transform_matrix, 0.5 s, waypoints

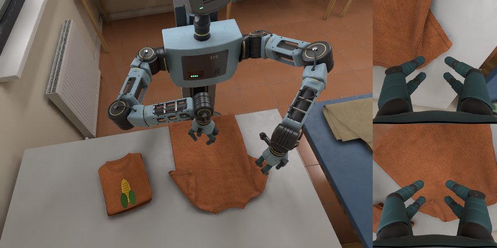R 386 -57 930, 1 0 -100, 51 86 0, 40, tips 19 -28 131, 19 28 131, -19 28 131, -19 -28 131. L 547 179 903, 6 1 -100, -28 96 0, 36, tips 18 26 131, 19 -26 131, -19 -26 131, -19 26 131. Base. Camera 829 -141 1753, -53 2 -84, 14 99 -6
right matrix: -0.863 0.506 0.007 0.386 0.506 0.863 -0.002 -0.057 -0.007 0.001 -1.000 0.930; gripper: 0.040; thumb: 0.019 -0.028 0.131; index: 0.019 0.028 0.131; middle: -0.019 0.028 0.131; ring: -0.019 -0.028 0.131
left matrix: -0.958 -0.280 0.055 0.547 -0.279 0.960 0.014 0.179 -0.057 -0.002 -0.998 0.903; gripper: 0.036; thumb: 0.018 0.026 0.131; index: 0.019 -0.026 0.131; middle: -0.019 -0.026 0.131; ring: -0.019 0.026 0.131
base: 0.000 0.000 0.000

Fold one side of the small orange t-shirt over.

right matrix: -1.000 0.010 -0.001 0.292 0.010 1.000 0.002 -0.011 0.001 0.002 -1.000 0.930; middle: -0.019 0.027 0.131; ring: -0.019 -0.027 0.131
left matrix: -0.584 -0.812 0.002 0.513 -0.812 0.584 -0.002 0.190 0.000 -0.003 -1.000 0.886; thumb: 0.018 0.027 0.131
